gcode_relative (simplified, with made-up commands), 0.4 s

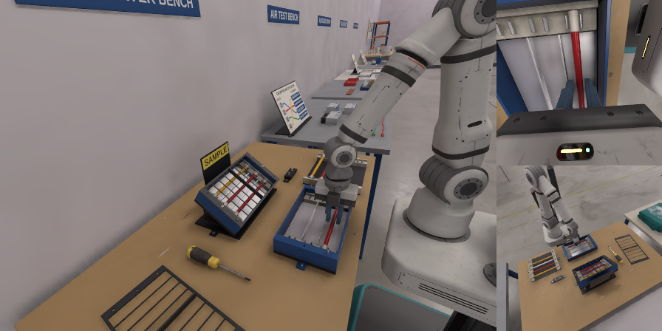R 318 166 40, -1 -1 -100, -100 -9 1, 19. Base. Camera 186 752 532, 53 -71 -46, -82 -56 -8

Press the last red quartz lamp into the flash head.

G91 G1 X7.2 Y-18.8 Z49.3 A0.0 B0.0 C0.0 S24.4
